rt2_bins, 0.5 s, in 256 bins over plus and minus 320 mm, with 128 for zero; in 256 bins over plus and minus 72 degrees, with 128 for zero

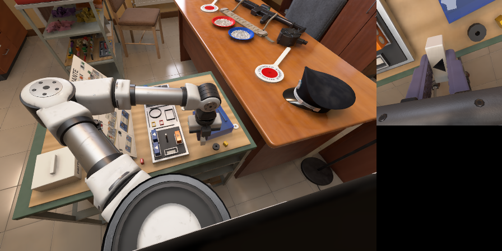R 538 -157 109, 0 0 -100, -14 -99 0, 19. Base. Camera 239 -19 667, 54 -15 -83, -26 -97 0

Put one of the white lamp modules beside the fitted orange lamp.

0 129 154 128 128 127 211 255 128 128 128
